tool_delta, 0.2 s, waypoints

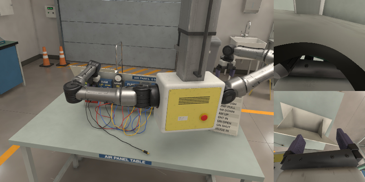R 621 500 1359, 0 100 0, 99 0 15, 94. L -315 630 1383, -21 97 13, 96 23 -17, 26. Base. Camera 828, 1 43 90, 100 -3 0

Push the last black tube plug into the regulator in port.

R500500500 L490499495499501504500 B500500500
